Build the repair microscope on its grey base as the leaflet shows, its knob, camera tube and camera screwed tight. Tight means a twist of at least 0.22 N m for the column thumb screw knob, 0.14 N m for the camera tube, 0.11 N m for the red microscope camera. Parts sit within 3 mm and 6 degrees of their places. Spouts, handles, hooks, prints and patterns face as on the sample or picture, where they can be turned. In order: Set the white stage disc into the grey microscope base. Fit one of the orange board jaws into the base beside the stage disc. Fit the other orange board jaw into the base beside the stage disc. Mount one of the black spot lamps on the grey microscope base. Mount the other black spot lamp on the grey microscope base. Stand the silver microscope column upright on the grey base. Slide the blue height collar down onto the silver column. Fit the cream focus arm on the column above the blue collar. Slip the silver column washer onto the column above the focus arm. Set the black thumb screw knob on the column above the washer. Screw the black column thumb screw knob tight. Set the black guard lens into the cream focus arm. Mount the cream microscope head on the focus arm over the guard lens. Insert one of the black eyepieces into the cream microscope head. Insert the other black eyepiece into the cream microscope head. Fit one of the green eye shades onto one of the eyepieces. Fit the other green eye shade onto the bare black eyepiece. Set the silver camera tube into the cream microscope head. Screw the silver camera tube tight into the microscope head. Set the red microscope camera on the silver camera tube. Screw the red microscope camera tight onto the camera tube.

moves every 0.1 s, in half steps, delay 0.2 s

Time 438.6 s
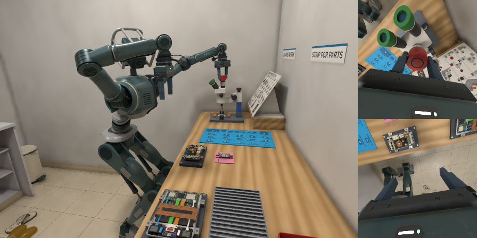C517 R488543471501600500476500403110e415504454 L582545638504600499594496533049e513516658

L500502500504610501500
L500502500504608501500e500500500
L500502500504610501500
L500502500504610501500
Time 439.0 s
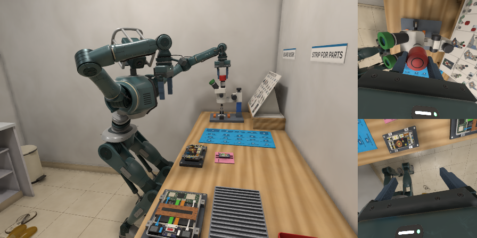C517 R488543471501600500476500403110e415504454 L582545638504600500589496455049e513518658

L500504500504610501500
L500504500504608501500
L500504500504586501500
L500502500502544502500
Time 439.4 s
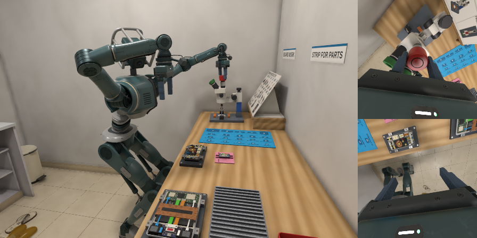C517 R488543471501600500476500403110e415504454 L582545638504600500531498405049e513518658

hold
hold
L500502500502500500510
L500502500502500500509
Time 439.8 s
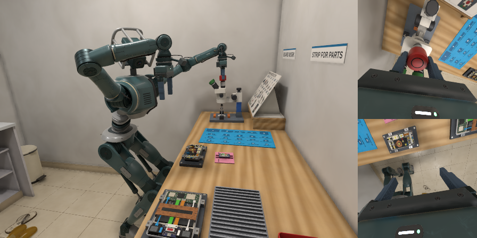C517 R488543471501600500476500403110e415504454 L582545638504600500492500400049e514519659

hold
hold
L500500500500492500500
L500500500498456500500
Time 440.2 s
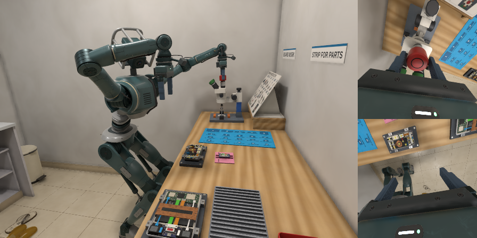C517 R488543471501600500476500403110e415504454 L582545638505600500492501400058e514519659

L500500500496416501500e497492496
L500498500496394501500
L500498500496390499500
L500500500496390499500
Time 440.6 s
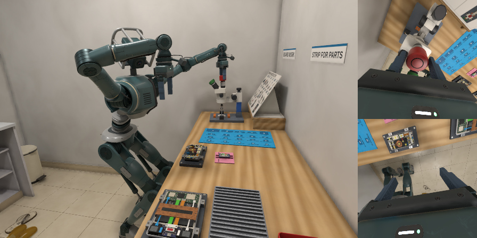C517 R488543471501600500476500403110e415504454 L582546638504600500523499403058e513518658

L500500500496392501500
L500498500496392501500
L500500500496390501500
L500500500496390499500e494490501
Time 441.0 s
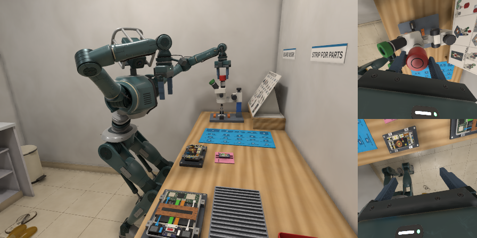C517 R488543471501600500476500403110e415504454 L582545638504600500585497448058e513517658

L500500500498390498500
L500498498498392500500
L500500500496392501500
L500500500496390499500
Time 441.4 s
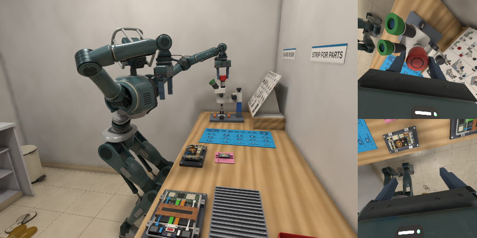C517 R488543471501600500476500403110e415504454 L582545638504600500597496524058e513516658

L500500500496390499500
L500500500496392499500
L500500500496392501500
L500500500496390501500e495490497
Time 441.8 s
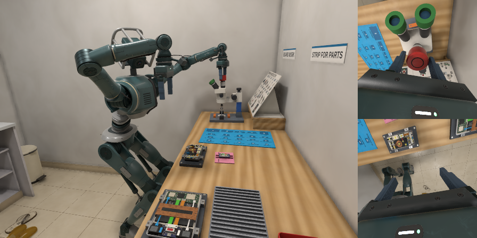C517 R488543471501600500476500403110e415504454 L582545638504600499551499586058e512515658

L500500500498390500500
L500500500498390498500
L500500500496392499500
L500500502496390499500
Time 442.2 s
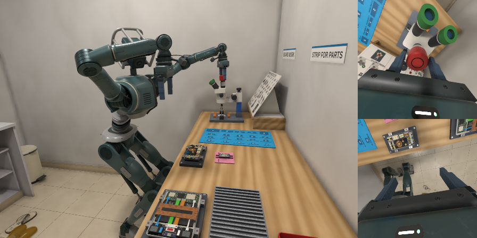C517 R488543471501600500476500403110e415504454 L582545638504600500474501597058e512514657

L500500500496390501500
L500500498496392501500
L500500500496392501500e494488493
L500500502496390499500
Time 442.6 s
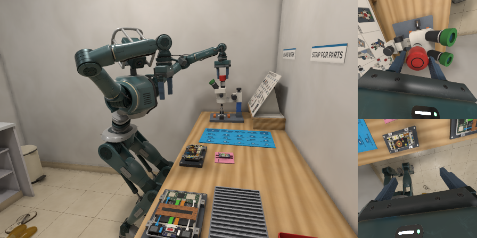C517 R488543471501600500476500403110e415504454 L582545638505600500413504549058e511513657

L500498500496390499500
L500500500496390501500
L500500500496398501500
L500500500498436500500
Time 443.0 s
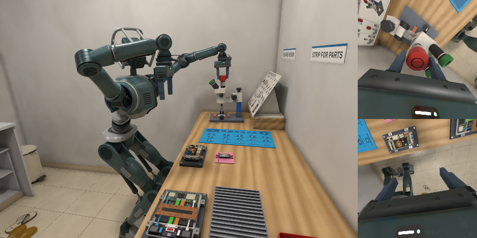C517 R488543471501600500476500403110e415504454 L582545638505600500404505473058e510511657

L500500500500476500500
hold
L500502500500500500460
L500500500500500500460
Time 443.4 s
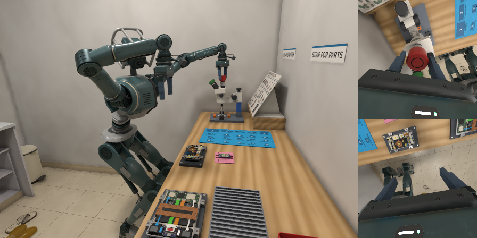C517 R488543471501600500476500403110e415504454 L582545638504600500428503431058e510510656

L500500500500500500460
hold
hold
L500500500500500500460
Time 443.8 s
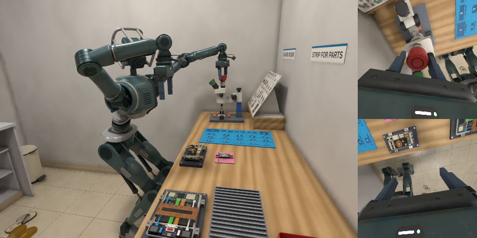C517 R488543471501600500476500403110e415504454 L582545638504600500428503431058e510510656

L500500500500508500490
L500500500502544500490
L500500500502584500490
L500500500504604501500
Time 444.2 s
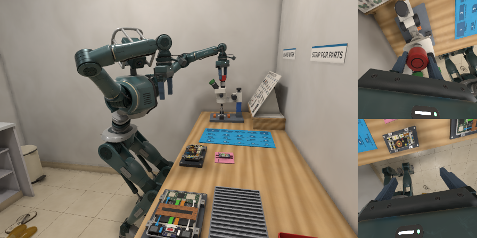C517 R488543471501600500476500403110e415504454 L582545638504600500427503432049e510510656

L500502500504608501500
L500502500504610501500
L500502500504610501500
L500502500504608501500e500502502
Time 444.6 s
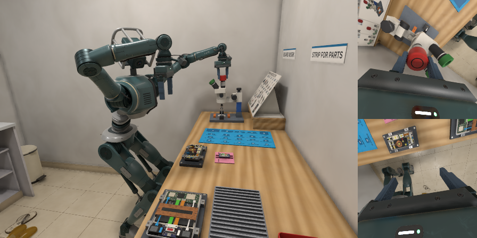C517 R488543471501600500476500403110e415504454 L582545638505600500400505493049e511512657

L500502500504608501500
L500502500504610501500
L500502500504610501500
L500502500504610501500
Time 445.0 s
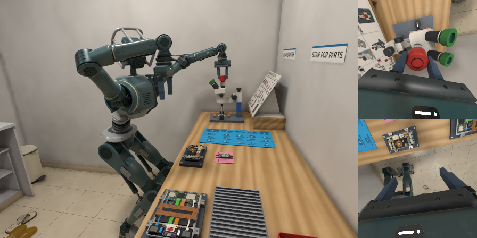C517 R488543471501600500476500403110e415504454 L582545638505600499425504566049e511513658

L500502500504608501500
L500502500506608501500
L500502500506610501500
L500502500504610501500e501500496
